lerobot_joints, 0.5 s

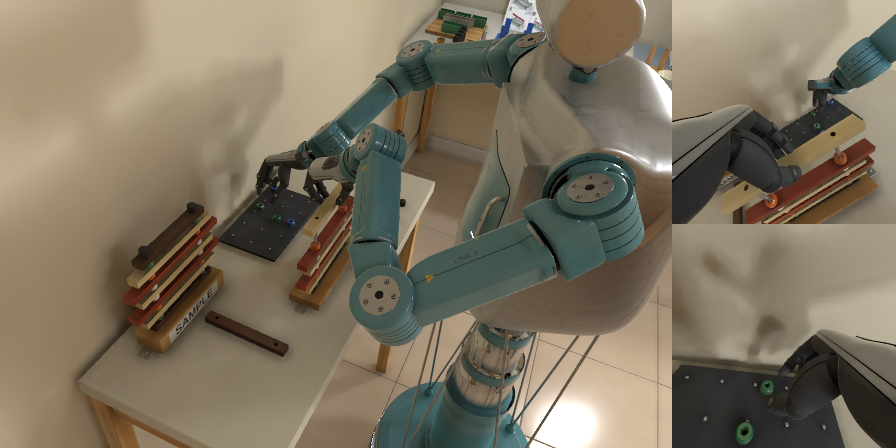R joints 65 43 -95 87 18 -47 127, 583 -234 47, 30 39 -87, 79 -61 0, 18, tips 15 24 124, 15 71 126, 6 43 74. L joints 62 19 -69 118 36 -86 71, 411 -40 210, -7 -23 -97, -95 30 0, 17, tips 15 -30 124, 21 -61 125, 4 -62 125. Torso joints 419. Camera 353 841 892, 4 -76 -65, -99 -10 6
{"right_j1.pos": 65.2, "right_j2.pos": 43.5, "right_j3.pos": -95.0, "right_j4.pos": 86.8, "right_j5.pos": 18.1, "right_j6.pos": -46.9, "right_j7.pos": 126.9, "right_grip.pos": 19, "right_thumb_x.pos": 15.4, "right_thumb_y.pos": 23.7, "right_thumb_z.pos": 124.3, "right_index_x.pos": 15.0, "right_index_y.pos": 70.7, "right_index_z.pos": 125.7, "right_middle_x.pos": 6.4, "right_middle_y.pos": 43.2, "right_middle_z.pos": 74.2, "left_j1.pos": 61.7, "left_j2.pos": 18.9, "left_j3.pos": -68.5, "left_j4.pos": 117.5, "left_j5.pos": 36.3, "left_j6.pos": -85.8, "left_j7.pos": 70.6, "left_grip.pos": 17, "left_thumb_x.pos": 15.1, "left_thumb_y.pos": -29.9, "left_thumb_z.pos": 123.7, "left_index_x.pos": 20.6, "left_index_y.pos": -61.4, "left_index_z.pos": 124.8, "left_middle_x.pos": 3.6, "left_middle_y.pos": -61.9, "left_middle_z.pos": 124.9, "t1.pos": 418.7}

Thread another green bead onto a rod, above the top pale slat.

{"right_j1.pos": 65.0, "right_j2.pos": 43.0, "right_j3.pos": -94.8, "right_j4.pos": 86.1, "right_j5.pos": 17.7, "right_j6.pos": -46.5, "right_j7.pos": 127.2, "right_grip.pos": 19, "right_thumb_x.pos": 15.5, "right_thumb_y.pos": 23.6, "right_thumb_z.pos": 124.3, "right_index_x.pos": 14.8, "right_index_y.pos": 70.3, "right_index_z.pos": 125.7, "right_middle_x.pos": 6.4, "right_middle_y.pos": 43.3, "right_middle_z.pos": 74.7, "left_j1.pos": 61.0, "left_j2.pos": 19.1, "left_j3.pos": -69.0, "left_j4.pos": 117.2, "left_j5.pos": 35.5, "left_j6.pos": -85.0, "left_j7.pos": 70.4, "left_grip.pos": 2, "left_thumb_x.pos": 16.3, "left_thumb_y.pos": -47.4, "left_thumb_z.pos": 118.2, "left_index_x.pos": 20.2, "left_index_y.pos": -49.3, "left_index_z.pos": 120.7, "left_middle_x.pos": 4.1, "left_middle_y.pos": -55.4, "left_middle_z.pos": 122.5, "t1.pos": 418.7}
